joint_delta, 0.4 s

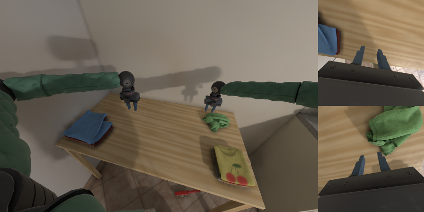R joints 94 36 -115 89 -87 67 -126, 860 -199 951, 1 0 -100, -5 -100 0, 37. L joints 86 67 -93 124 84 -85 55, 628 329 1061, 1 1 -100, -5 -100 -1, 36. Torso joints 788. Base. Camera 147 23 1555, 73 19 -66, 25 -97 0

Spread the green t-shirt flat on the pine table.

R497500501493504504471500 L498502502504506499524500 B500500500
